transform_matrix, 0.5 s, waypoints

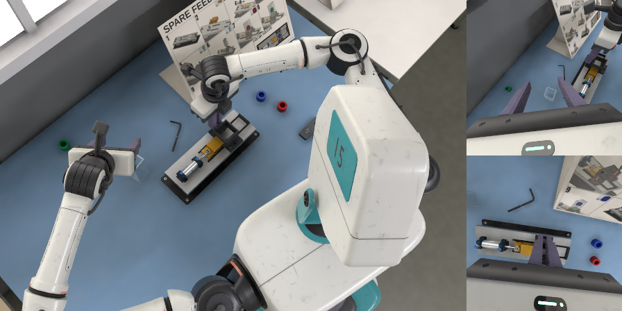R 477 -17 80, 0 0 -100, 25 -97 0, 9. L 491 241 218, 52 -37 -77, -58 -82 0, 72. Base. Camera 0 277 1197, 30 -24 -92, -53 -85 4
right matrix: 0.968 0.252 0.002 0.477 0.252 -0.968 0.000 -0.017 0.002 0.000 -1.000 0.080; gripper: 0.009
left matrix: 0.627 -0.578 0.522 0.491 -0.441 -0.816 -0.373 0.241 0.642 0.003 -0.767 0.218; gripper: 0.072
base: 0.000 0.000 0.000

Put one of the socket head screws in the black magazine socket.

right matrix: 0.968 0.252 0.001 0.477 0.252 -0.968 0.000 -0.017 0.001 0.000 -1.000 0.074; gripper: 0.036
left matrix: 0.627 -0.577 0.522 0.491 -0.441 -0.816 -0.373 0.240 0.642 0.003 -0.767 0.218
